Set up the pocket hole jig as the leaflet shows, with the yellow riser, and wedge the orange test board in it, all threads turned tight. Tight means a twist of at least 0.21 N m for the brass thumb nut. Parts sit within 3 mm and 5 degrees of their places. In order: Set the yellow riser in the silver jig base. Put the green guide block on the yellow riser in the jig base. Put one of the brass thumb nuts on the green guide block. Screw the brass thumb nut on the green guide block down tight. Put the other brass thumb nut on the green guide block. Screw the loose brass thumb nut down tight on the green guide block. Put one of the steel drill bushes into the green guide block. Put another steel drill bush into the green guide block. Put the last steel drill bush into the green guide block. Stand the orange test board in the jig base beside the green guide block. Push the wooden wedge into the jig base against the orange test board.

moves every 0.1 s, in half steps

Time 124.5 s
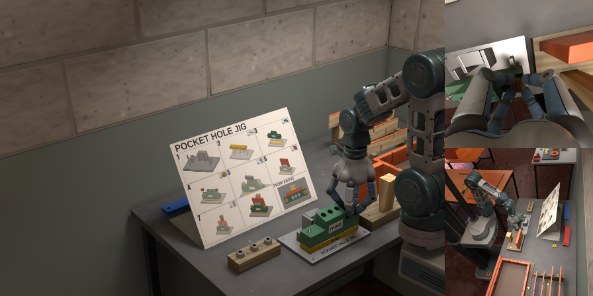C526 R583709585501600500594499465023t500477655i520500657m500519656r478500656e609597537

R501480502t500499500i501500500m500501500r499500500
R502462506t500497500i503500500m500503500r497500500
R499438514501496502500t500495499i505500499m500504499r495500499
R493426529500490500500t500494501i510500500m500511500r491500500
R481426559499478498500t500495502i509500501m500510501
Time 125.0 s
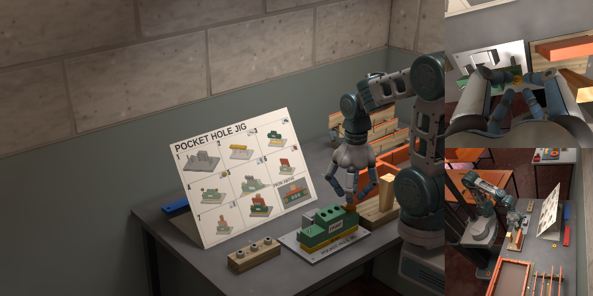C526 R582697588500600500595500468033t500472655i526500657m500524656r473500656e611597532

R476436590499468498500t500496502r495500501
R482460613500464500500m500504501
R491486624498464501500i502500500e463512600
R497508629498466501500t500499500r499500500
R500524627500466500500r499500500
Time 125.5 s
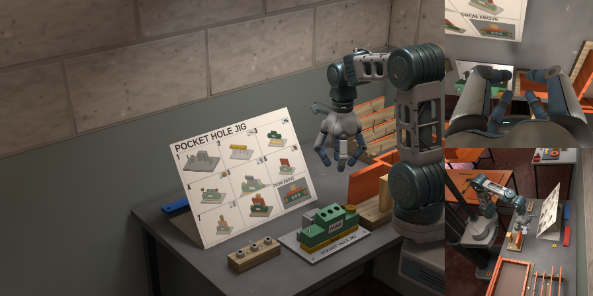C526 R579688614500600499600500495045t500468657i532500657m500532657r468500657e603599554

R500536627501466502500
R501544624501466502500
R497548622503464500500
R493550620503462500500
R477552614501454502500
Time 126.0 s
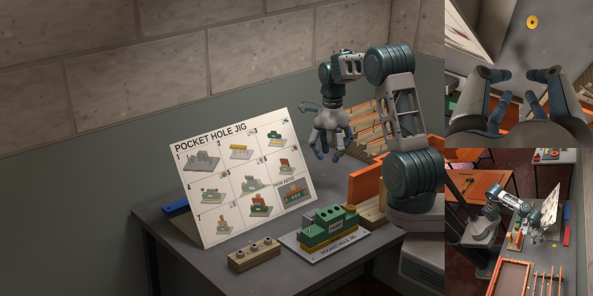C526 R578699649501600499595499530046t500468657i533500657m500532657r467500657e598608585

R460554605501446502500
R436550583501436502500
R422544559501430502500e461560563
R421534534501434502500
R432526515501444502500
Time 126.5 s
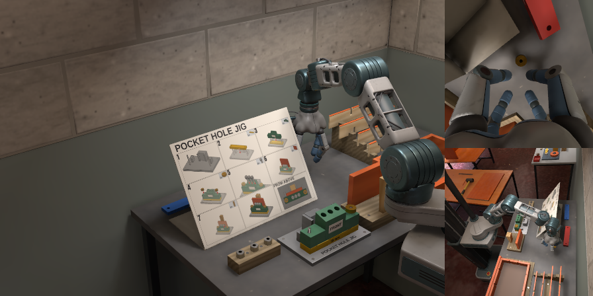C526 R562711669501600499565500576046t500468657i533500657m500532657r467500657e589623607

R454520504501464502500
R474516500501480502500
hold
hold
R500500500
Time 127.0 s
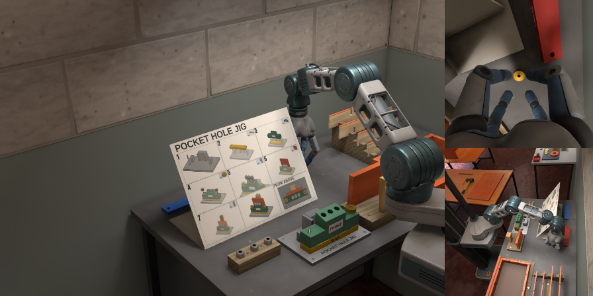C526 R556714669500600500550500587046t500468657i533500657m500532657r467500657e586626608

hold
R500504500
R500514500
R499528498
R499536498501500502500
R497538500
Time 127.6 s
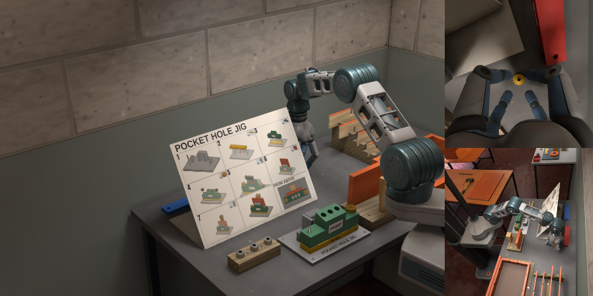C526 R555719669500600500550500587046t500468657i533500657m500532657r467500657e586628609

R500534500
R500530500
R501516502
hold
hold
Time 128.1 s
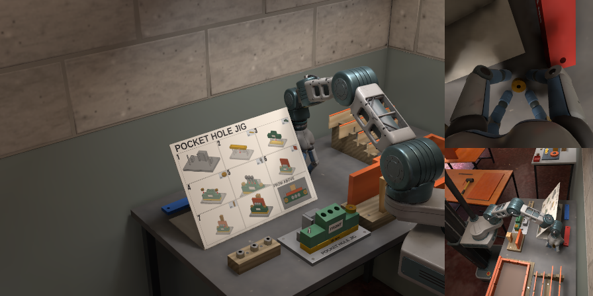C526 R555725669500600500550500587046t500468657i533500657m500532657r467500657e585631610

R500500500
Rt500505500i494500500m500495500r505500500
Rt500511500i488500500m500489500r511500500
Rt500511500m500488500r511500500
Rt500501499i498500499m500498499r502500499
Rt500504498i493500497m500493497r507500497
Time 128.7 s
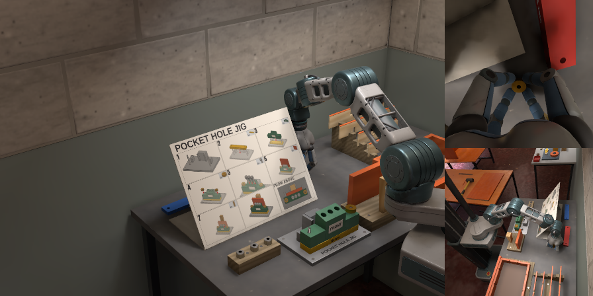C526 R555725669500600500550500587028t500477657i523500658m500523658r476500657e585631610

Rt500508496i487500494m500487494r513500494
R500496500t500512495i482500492m500482492r517500492
R500482500t500510496
R500462503i485500493m500485493
R500430513500494500500
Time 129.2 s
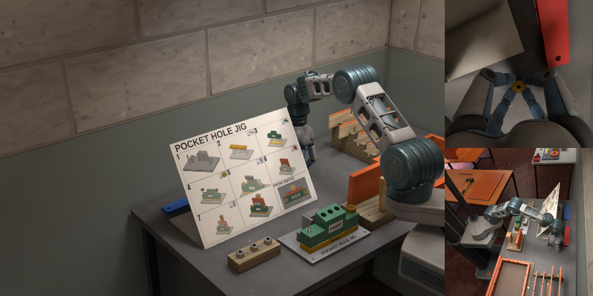C526 R555720670500600500549500587024t500478656i521500656m500521656r478500656e586629610

R499402524500488500500
R502384537500478500500
R507382541499466498500
R522392523499450498500
R536410496500438500500e523468487
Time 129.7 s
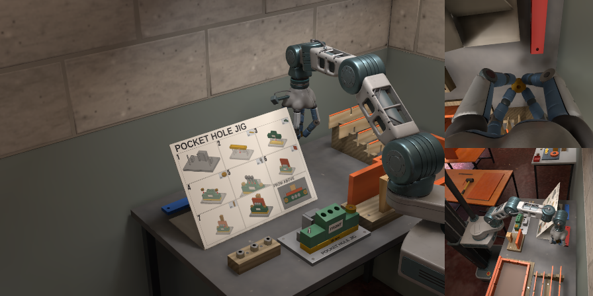C526 R558691677500600501520500598024t500478656i521500656m500521656r478500656e590623613

R545432463500430500500e526452456
R549452439500426500500
R542470424499424498500
R533482414499422498500
R518494408499422498500
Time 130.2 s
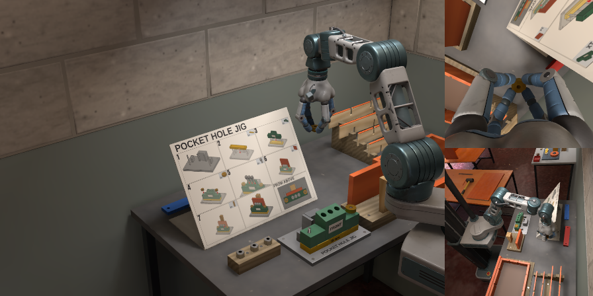C526 R568681659499600501453499588024t500478656i521500656m500521656r478500656e597608595

R507500404499424498500
R495506403499424498500
R487508399499422498500
R483510397499422498500
R482512396499424498500
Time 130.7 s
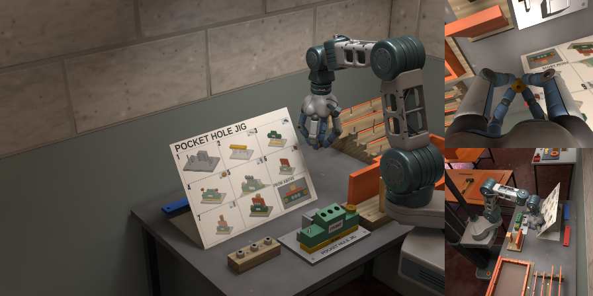C526 R567683636499600501409499542024t500478656i521500656m500521656r478500656e600600574

R479514396499424498500
R479514396499424498500
R478514394499424498500e510492430
R478514394500424500500
R475516394500422500500
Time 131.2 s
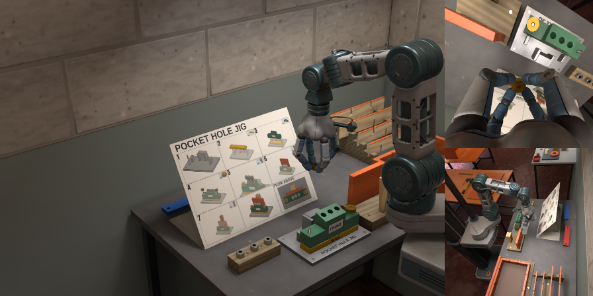C526 R560687604500600501406500467024t500478656i521500656m500521656r478500656e604597554

R476518395499422498500
R476518395499424498500
R475520394499424498500
R476524395500424500500
R479528398498426501500
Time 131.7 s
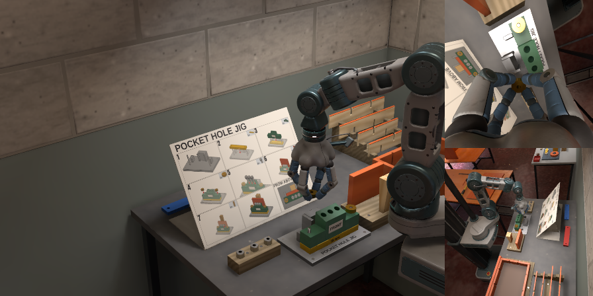C526 R554693577500600501451501413024t500478656i521500656m500521656r478500656e609597542

R482534406497432500500
R485538422499442498500e490500482
R491540451500464500500
R496536480498486501500
R500522497498496501500
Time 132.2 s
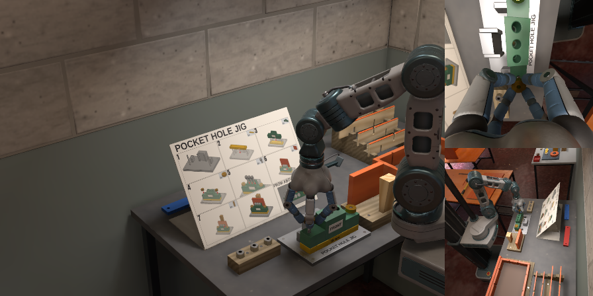C526 R551702562500600501484501401024t500478656i521500656m500521656r478500656e606597539

hold
hold
hold
hold
hold
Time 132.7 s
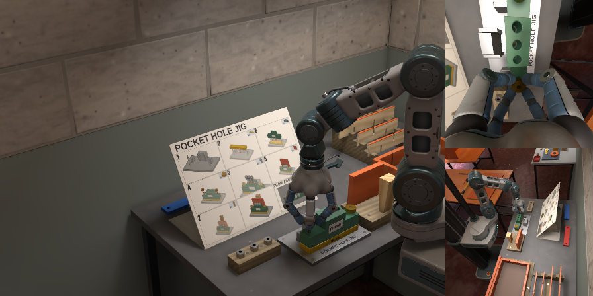C526 R551703562500600500485500401024t500478656i521500656m500521656r478500656e606597540

R500500500500496500500
R500500500500492500500
R500502500500490500500
R500502503500488500500
R500502503500486500500
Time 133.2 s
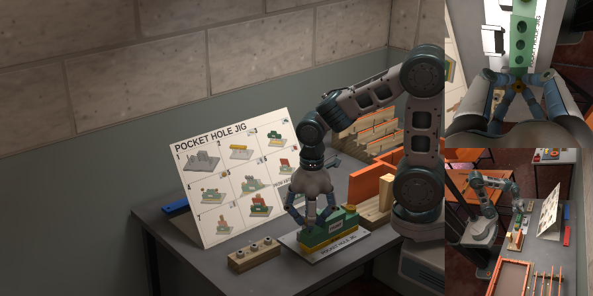C526 R551704563500600500493500400024t500478656i521500656m500521656r478500656e606597540

R501500502500486500500
R500500500500486500500
R500502500500488500500
R500508500500490500500
R500514500
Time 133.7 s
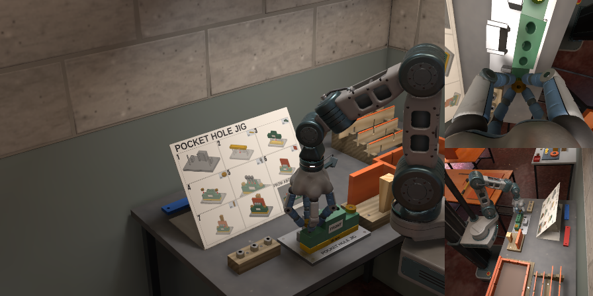C526 R551705563500600500504500400024t500478656i521500656m500521656r478500656e605597541

R500518500
R501518502500504500500
R501510502500530500500
R501502502500554500500
R501502502500544500500
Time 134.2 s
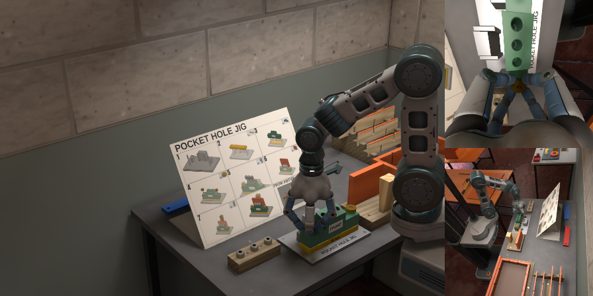C526 R551708562500600500481500402024t500479656i521500656m500521656r478500656e603597541

hold
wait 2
R501500502t500505498i492500497m500492497r507500497
R501498502t500501500i499500500m500501500r499500500
R500492503500494500500t500498500i502500500m500502500r498500500
R498486501500486500500t500497500i503500500m500503500r497500500
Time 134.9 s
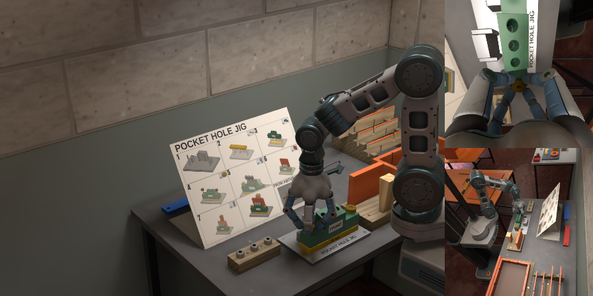C526 R551707563500600500479500402027t500478657i523500657m500524657r476500656e603597541

R500474500
R500466500t500498500r499500500
R500476500500498500500t500498500i503500500m500502500r499500500
Rt500497501m500503501r498500501
R500500500500500500500i503500501r497500501
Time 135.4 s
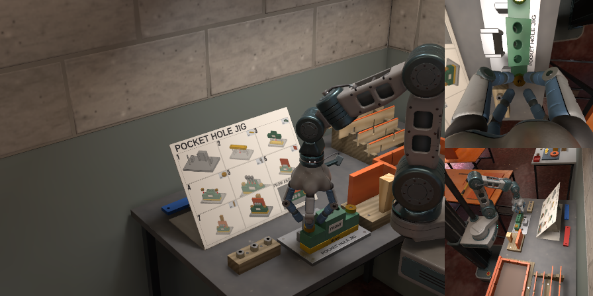C526 R551702563500600500484500401034t500474656i526500657m500526657r474500656e607597540

Rt500498501
R502500499500496500500t500505501i496500501m500494500r504500501
R500498500500468500500t500503500i498500499m500497499r502500500e500500497
R500496500500440500500t500508496i487500494m500486494r513500495
R502496499500426500500t500506500i495500500m500495500r505500500
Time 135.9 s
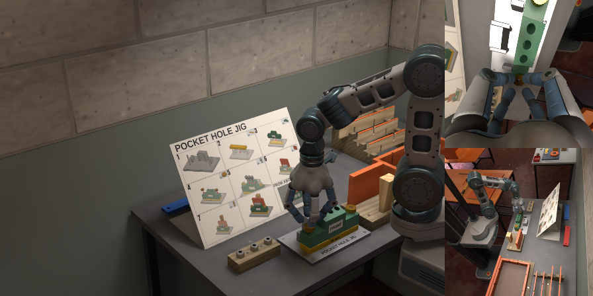C526 R551701562500600500513500401022t500479656i521500655m500520655r479500655e607597540

R502500499500424500500t500503501i498500501m500498501r503500501
R500500500500424500500t500501502i501500503m500501503r500500503
R500500500500424500500t500503500i498500501m500498501r503500501
R501500502500424500500t500503500i496500500
R501500502500428500500t500506497i491500496m500491496r509500496e500500510
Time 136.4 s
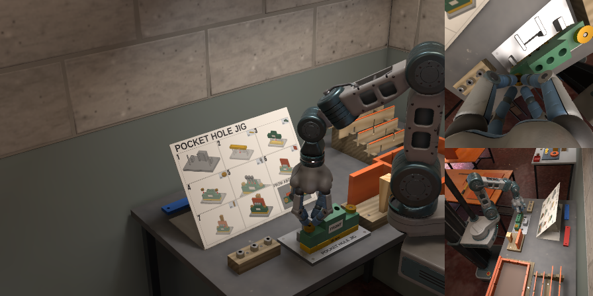C526 R551701562500600501574500432015t500483657i518500657m500517657r483500657e609597544

R500504500500454500500t500512494i482500490m500482490r519500490
R499512498t500502499i497500498m500496498r504500498
R500518500t500503499i495500498m500494497r506500497
R498518501500508500500t500498501i503500502m500502501r498500501
R500516500500550500500
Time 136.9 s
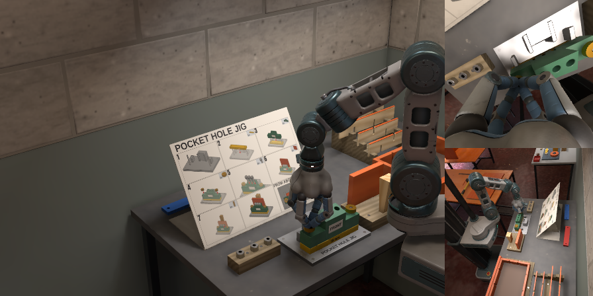C526 R551704562500600501579500438005t500488655i512500655m500512655r489500655e607597545

R500512500500596500500t500498501
R502512499500618500500t500501500i497500499m500497499r503500499
R500512500499624498500t500502500i495500498m500495498r505500498
R500512500499624498500t500503499i494500497m500494497r506500497e485504479
R500512500500624500500t500502499
